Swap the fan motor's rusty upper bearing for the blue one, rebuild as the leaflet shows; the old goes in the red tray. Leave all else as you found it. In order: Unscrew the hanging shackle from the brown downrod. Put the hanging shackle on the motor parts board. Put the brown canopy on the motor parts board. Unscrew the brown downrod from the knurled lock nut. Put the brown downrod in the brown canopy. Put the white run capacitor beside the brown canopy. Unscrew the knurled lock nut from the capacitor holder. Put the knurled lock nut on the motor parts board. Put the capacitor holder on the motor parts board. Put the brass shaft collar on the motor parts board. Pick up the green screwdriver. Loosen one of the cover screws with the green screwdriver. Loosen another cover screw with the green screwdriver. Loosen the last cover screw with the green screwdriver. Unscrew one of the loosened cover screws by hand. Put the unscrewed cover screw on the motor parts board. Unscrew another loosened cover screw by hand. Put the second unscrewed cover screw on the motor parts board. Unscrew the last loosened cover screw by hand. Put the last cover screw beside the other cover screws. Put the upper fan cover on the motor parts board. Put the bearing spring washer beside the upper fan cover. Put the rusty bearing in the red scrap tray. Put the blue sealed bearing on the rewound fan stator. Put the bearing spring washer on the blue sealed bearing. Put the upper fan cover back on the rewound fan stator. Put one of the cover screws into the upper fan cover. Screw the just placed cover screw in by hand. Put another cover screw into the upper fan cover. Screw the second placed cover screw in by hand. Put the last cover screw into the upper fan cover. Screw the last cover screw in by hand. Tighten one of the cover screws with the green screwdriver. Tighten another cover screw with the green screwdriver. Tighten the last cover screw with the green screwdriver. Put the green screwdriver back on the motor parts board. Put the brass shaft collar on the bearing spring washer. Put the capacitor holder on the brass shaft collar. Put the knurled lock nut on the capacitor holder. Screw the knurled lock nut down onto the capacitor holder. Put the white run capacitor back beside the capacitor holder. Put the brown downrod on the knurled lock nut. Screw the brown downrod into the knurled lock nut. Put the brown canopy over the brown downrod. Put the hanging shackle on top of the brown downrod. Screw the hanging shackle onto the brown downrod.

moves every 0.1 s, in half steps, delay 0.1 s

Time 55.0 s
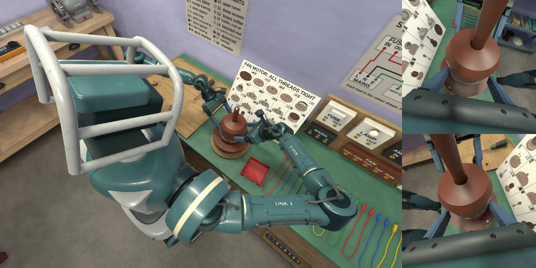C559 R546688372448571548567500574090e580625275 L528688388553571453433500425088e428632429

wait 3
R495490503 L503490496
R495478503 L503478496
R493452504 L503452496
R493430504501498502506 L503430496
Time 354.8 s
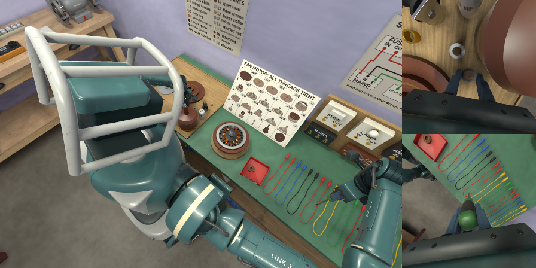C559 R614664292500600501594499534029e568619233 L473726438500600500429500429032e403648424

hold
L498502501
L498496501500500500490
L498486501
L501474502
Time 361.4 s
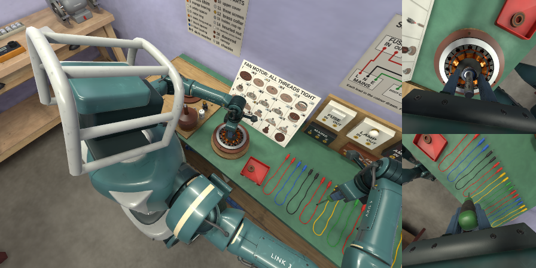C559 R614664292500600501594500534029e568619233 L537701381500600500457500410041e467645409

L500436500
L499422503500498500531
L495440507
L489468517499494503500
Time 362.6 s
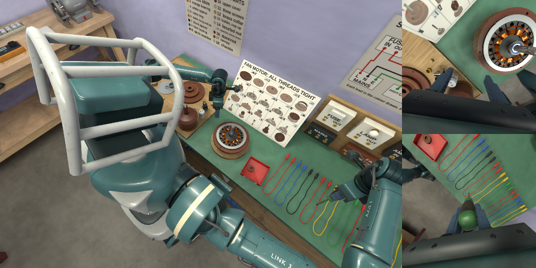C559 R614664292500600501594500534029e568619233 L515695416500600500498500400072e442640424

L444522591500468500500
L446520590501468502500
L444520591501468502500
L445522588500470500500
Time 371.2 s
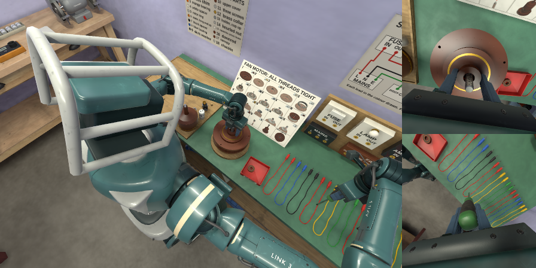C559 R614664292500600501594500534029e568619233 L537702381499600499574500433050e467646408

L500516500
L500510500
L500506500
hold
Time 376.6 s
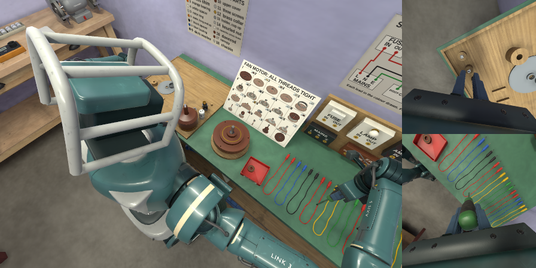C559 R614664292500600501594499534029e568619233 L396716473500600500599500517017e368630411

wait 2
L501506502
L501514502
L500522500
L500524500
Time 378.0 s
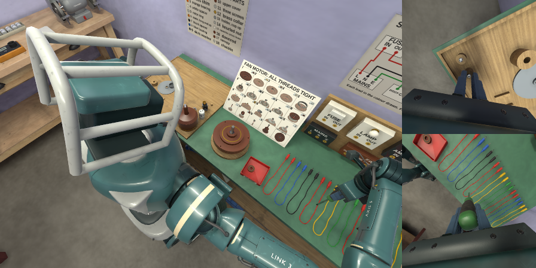C559 R614664292500600501594499534029e568619233 L397721473500600500599500517008e370632412

hold
L500494500500500500497
L500484500
L500466500
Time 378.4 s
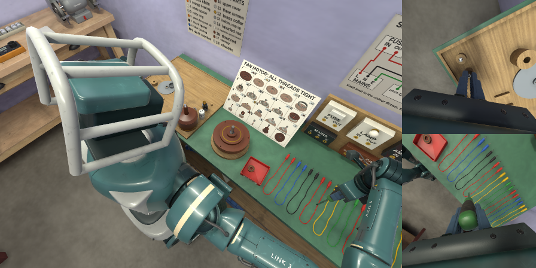C559 R614664292500600501594500534029e568619233 L397720473500600500599500517007e369631412

L500454500
L500458500
L498470501
L500484500
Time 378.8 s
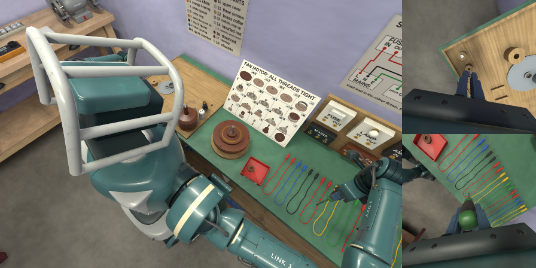C559 R614664292500600501594499534029e568619233 L396711473500600500599500517007e367628410

hold
hold
hold
L509486495500498500500
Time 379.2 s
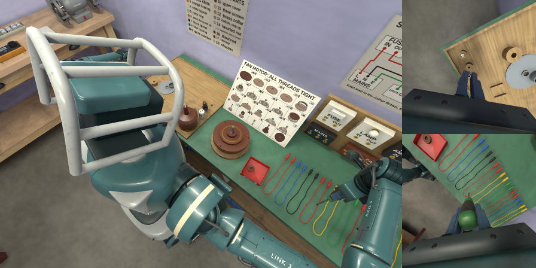C559 R614664292500600501594500534029e568619233 L397711473500600500599500517007e367628410

L521466489500496500500
L536440479500494500500
L548422470500490500500
L553410467500490500500
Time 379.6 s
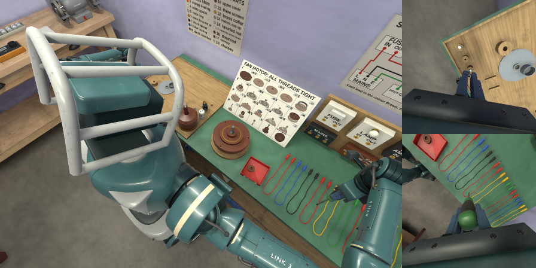C559 R614664292500600501594499534029e568619233 L405696468500600500597500523007e364625408

L555410466500490500500
L558418465500490500500
L563430462497490499500
L578454454497490499500
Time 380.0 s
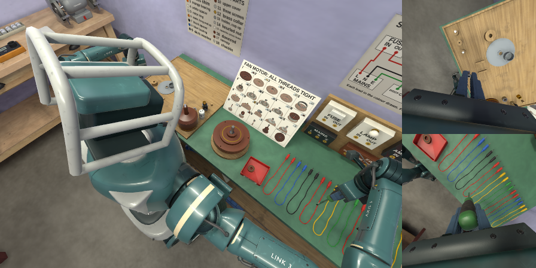C559 R614664292500600501594499534029e568619233 L418680460500600500595500530007e364623407

L587478447498488501500
L593494444500490500500
L596500442499490498500
L595502440499490498500
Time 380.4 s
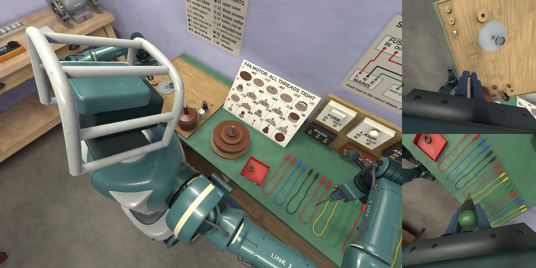C559 R614664292500600501594499534029e568619233 L438678448500600500593500537007e370627413

L595502440500490500500
L596500442500490500500e564522539
L596500442497488499500
L596500442497488499500
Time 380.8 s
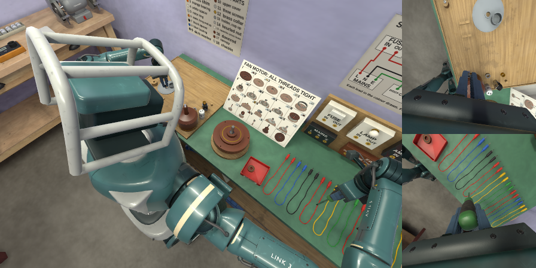C559 R614664292500600501594499534029e568619233 L456678437500600500590500544007e384632421

L595502440500490500500
L597500440500490500500
L595500440500490500500
L596500442499490498500
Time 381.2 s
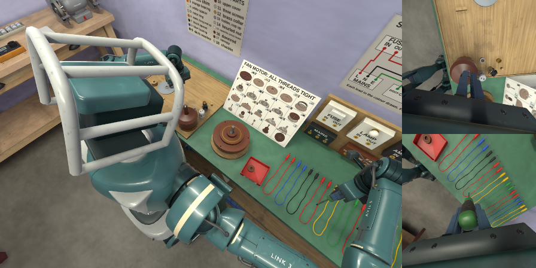C559 R614664292500600501594499534029e568619233 L477678425499600500586501551007e404638427

L594500443499490498500
L594500443500490500500
L595500440500490500500e603494498
L596500442499490498500e598478493
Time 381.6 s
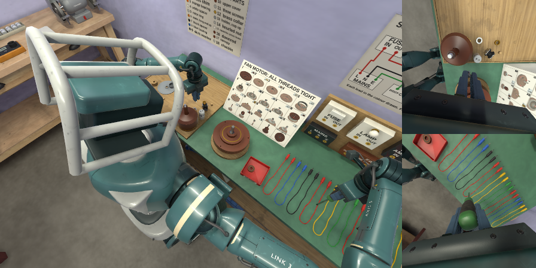C559 R614664292500600501594500534029e568619233 L500678411499600500582501558007e426640428

L596500442499490498500e604482483
L595500440500488500500
L595500440502490499500
L594500443501490497500
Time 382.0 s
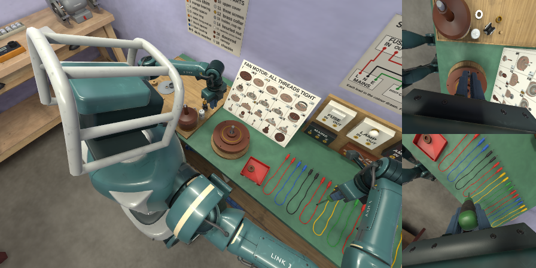C559 R614664292500600501594499534029e568619233 L521678398499600500577501564007e449638422

L594502443499490498500
L591510445500490500500
L589524446502490499500
L578546452501490497500
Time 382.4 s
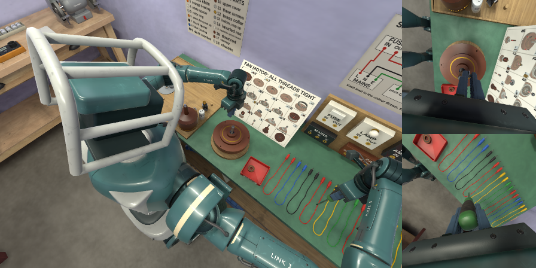C559 R614664292500600501594499534029e568619233 L538681388499600500572501569007e468637410

L571566455499490498500
L568576462499490498500
L566576463501490497500
L549560469501492497500
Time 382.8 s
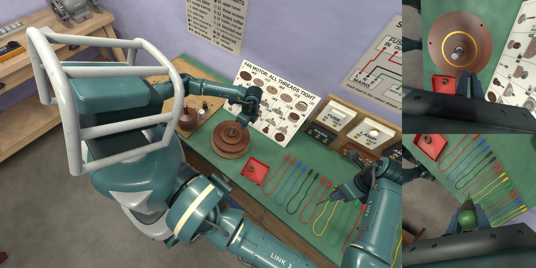C559 R614664292500600501594499534029e568619233 L553696378499600499566501575007e481642395

L533540480
L517520493499498498500
L506508499
hold
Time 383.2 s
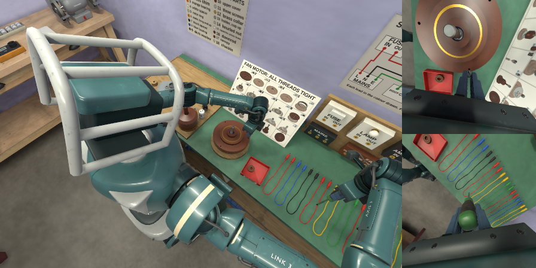C559 R614664292500600501594500534029e568619233 L558701376499600499565501576007e484643389

hold
hold
L500502500
L500506500
L500510500
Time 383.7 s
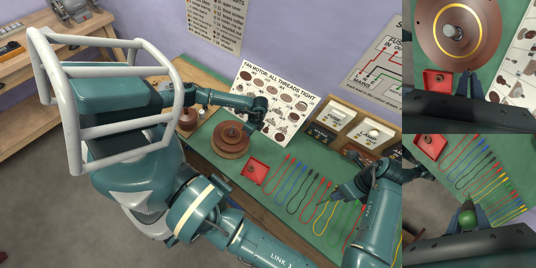C559 R614664292500600501594500534029e568619233 L558702376500600499565501576007e484643389

L500512500
L500514500
L500514500
L500512500
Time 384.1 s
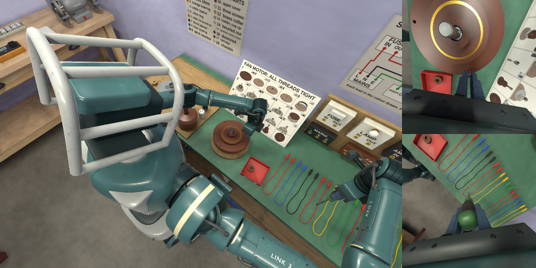C559 R614664292500600501594500534029e568619233 L558705376500600499565501576007e484645388

L500508500
hold
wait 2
L500502500
L500506500
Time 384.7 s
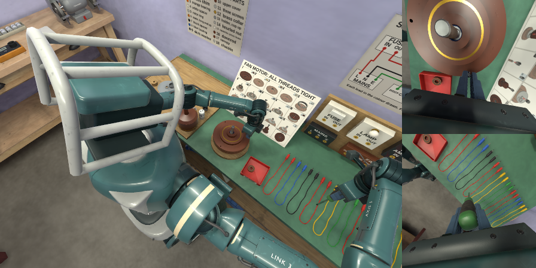C559 R614664292500600501594500534029e568619233 L558706376500600499565501576007e484645388

L500512500
L500514500
L500512500
L500508500
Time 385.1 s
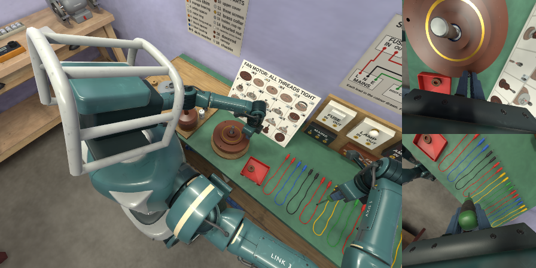C559 R614664292500600501594499534029e568619233 L558709376500600499565501576007e484646387

hold
hold
L500504500501546502500
L500504500500592500500
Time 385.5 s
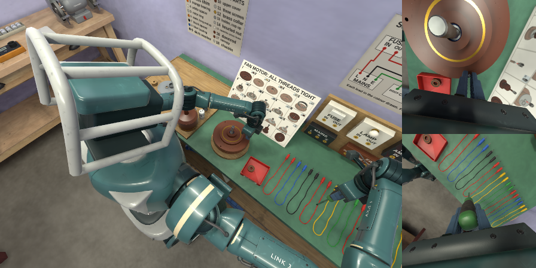C559 R614664292500600501594499534029e568619233 L558709376499600499574501568007e484646387

L500504500500612500500
L500504500500614500500
L500504500500614500500
L501504502500614500500
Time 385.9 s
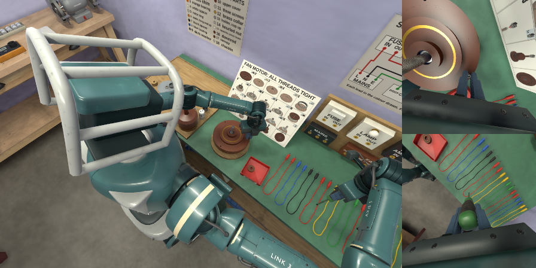C559 R614664292500600501594499534029e568619233 L558709376499600499598501482007e485645387

L501504502500614500500
L501504502500614500500
L501502502500612500500
L501502502500614500500
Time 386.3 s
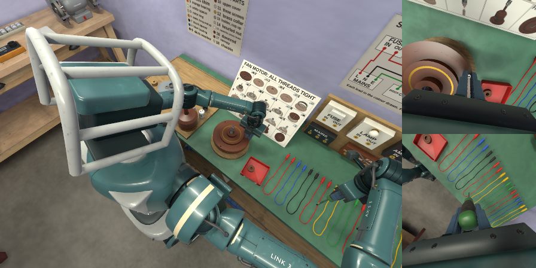C559 R614664292500600501594499534029e568619233 L558709376499600500553500415007e485643387

L501502502500614500500
L501502502500614500500
L501502502500614500500
L501502502499614498500
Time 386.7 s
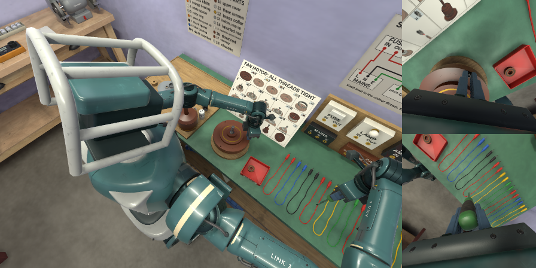C559 R614664292500600501594499534029e568619233 L558709376499600500471500404007e485642388

L503502501499612498500
L503502501500612500500
L503502501500612500500
L503502501500614500500
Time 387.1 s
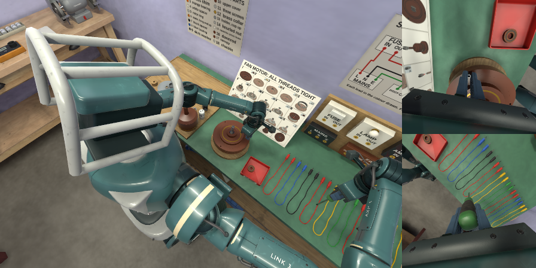C559 R614664292500600501594499534029e568619233 L558709376499600500410499457007e485641388

L503502501500612500500
L503502501500612500500
L503502501500612500500
L502502499499614498500
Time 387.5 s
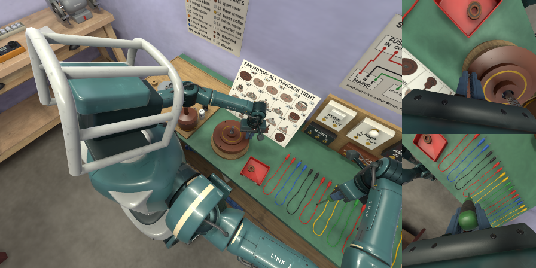C559 R614664292500600501594499534029e568619233 L558709376499600500408499538007e486641388

L502502499499612498500
L502502499500612500500
L502502499500614500500
L502502499500598500509
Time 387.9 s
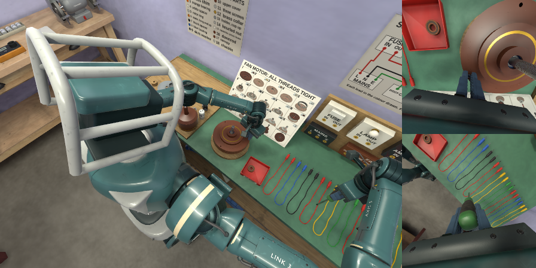C559 R614664292500600501594499534029e568619233 L558709376499600500457500590007e485640388

L502502499500520500500
L502502499500436500500
L500500500500396500500
L498500501500388500500
